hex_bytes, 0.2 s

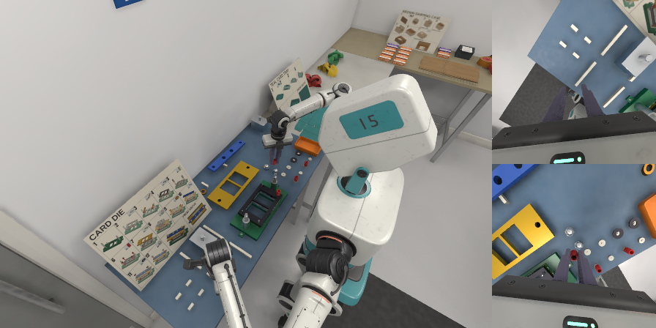R 154 911 823, 1 100 0, 97 -1 24, 18. L -64 894 253, 0 100 0, -23 0 97, 38. Base. Camera 1896, 1 75 66, 100 -2 0

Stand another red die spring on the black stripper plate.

6526307B3800800800FFF800800800800800800B4E800800800
